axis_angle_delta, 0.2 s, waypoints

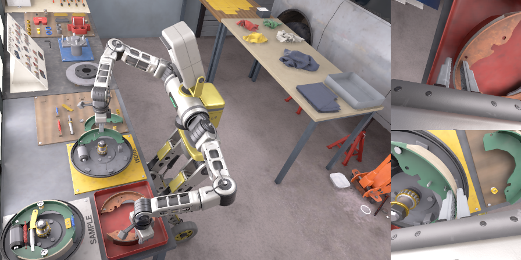R 428 -65 112, -1 0 -100, -14 -99 0, 6. L 377 481 34, 0 0 -100, 19 -98 0, 19. Base. Camera 572 998 1165, -38 -62 -68, -91 36 18

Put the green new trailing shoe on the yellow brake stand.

right position: 0.0 0.0 -0.4; rotation: 0.78 -0.63 0.04 0.1; gripper: 0.0
left position: 0.0 0.0 0.0
base: 0.0 0.0 0.0
